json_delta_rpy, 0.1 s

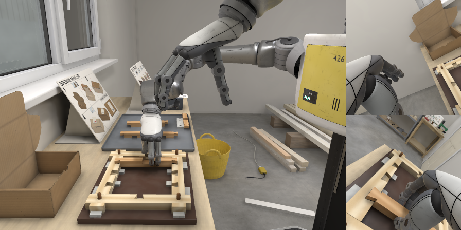R 635 -103 53, 2 0 -100, 21 98 1, 18, tips 16 34 134, 26 69 135, 7 69 135, -11 46 60. L 603 203 331, 0 0 -100, -100 0 0, 104, tips 9 10 133, 25 -112 135, 6 -113 135, -11 -113 131. Base. Camera 743 645 448, -21 -93 -31, -98 22 1

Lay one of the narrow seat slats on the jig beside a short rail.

{"right": {"position": {"x": -0.1, "y": -0.6, "z": -0.8}, "grip": 0.04}}
